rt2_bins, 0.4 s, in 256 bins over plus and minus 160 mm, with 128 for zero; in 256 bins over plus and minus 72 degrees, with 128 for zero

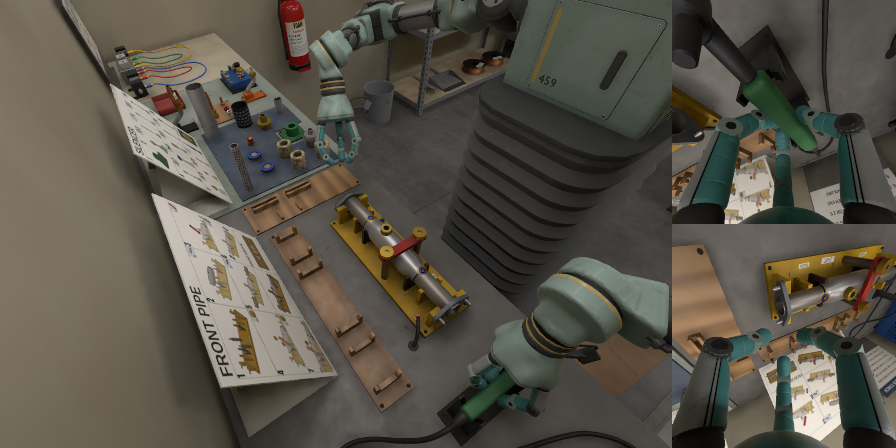R 434 -311 166, 22 46 -86, 53 68 50, 34, tips 0 -25 147, 22 12 146, -22 13 147. L 510 255 100, 26 2 -97, 4 100 3, 19, tips 0 23 146, 10 -10 144, -12 -9 144. Base. Camera 764 255 687, -30 -57 -76, -84 53 -7

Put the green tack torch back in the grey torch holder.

0 128 128 128 128 128 128 193 128 128 128 128 128 128 128 128 128 128 128 128 128 128 128 247 128 131 130 128 125 129 128 125 129 128 128 128
